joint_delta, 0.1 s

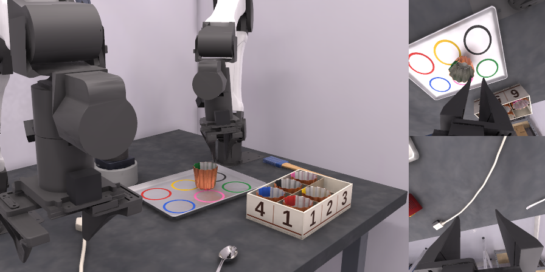R joints 1 26 72 83 91 0, 398 -294 121, -3 -1 -100, -3 100 -1, 75. L joints 51 -14 127 64 96 19, 174 164 74, 11 2 -99, 53 85 8, 22. Camera 879 -463 386, -74 61 -27, 64 77 0

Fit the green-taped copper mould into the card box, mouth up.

L552521471515500549500
